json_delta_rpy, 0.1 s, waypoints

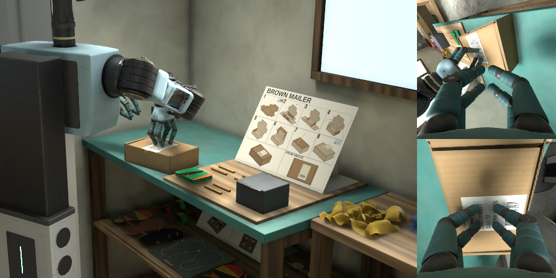R 531 -14 936, 0 0 -100, -98 21 0, 22, tips 18 -19 131, 19 19 131, -19 19 132, -19 -19 131. L 554 133 1018, 0 -74 -67, 48 58 -65, 4, tips 19 10 131, 19 -10 131, -19 -10 131, -19 10 131. Base. Camera -1217 -1153 1561, 84 46 -28, 48 -88 2

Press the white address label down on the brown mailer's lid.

{"right": {"position": {"x": -13.8, "y": 3.0, "z": -0.8}, "rotation": {"roll": -0.1, "pitch": -0.1, "yaw": 0.0}, "grip": 0.21, "thumb": {"thumb_x": 0.0, "thumb_y": 0.0, "thumb_z": 0.1}, "index": {"index_x": 0.0, "index_y": 0.3, "index_z": 0.0}, "middle": {"middle_x": 0.0, "middle_y": -0.1, "middle_z": 0.0}, "ring": {"ring_x": 0.0, "ring_y": -0.1, "ring_z": 0.1}}, "left": {"position": {"x": 0.3, "y": -0.3, "z": -0.3}, "rotation": {"roll": 0.1, "pitch": 0.1, "yaw": 0.4}, "thumb": {"thumb_x": 0.0, "thumb_y": 0.6, "thumb_z": 0.3}, "index": {"index_x": 0.0, "index_y": 0.7, "index_z": -0.5}, "middle": {"middle_x": 0.0, "middle_y": -0.4, "middle_z": 0.2}, "ring": {"ring_x": 0.0, "ring_y": -0.6, "ring_z": -0.6}}, "base": {"forward": 0.1, "left": 0.0, "turn_left": 0.0}}
